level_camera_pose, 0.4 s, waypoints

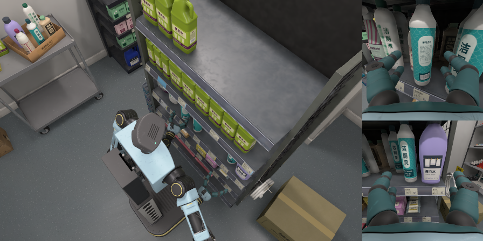R 167 1549 421, 77 0 63, 63 0 -77, 112, tips 19 -67 131, 19 67 130, -19 67 130, -19 -67 131. L -49 1521 855, 44 0 90, 90 0 -44, 81, tips 18 49 131, 19 -49 131, -19 -49 131, -19 49 131. Base. Camera 1655, -3 88 48, 100 3 0
R542887355577500563563500423112t500500500i500500500m500500500r500500500 L488880464544500590590500456081t500500500i500500500m500500500r500500500 B500500500

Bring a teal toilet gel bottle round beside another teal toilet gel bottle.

Rt500499500 L496880482544500590590500456081
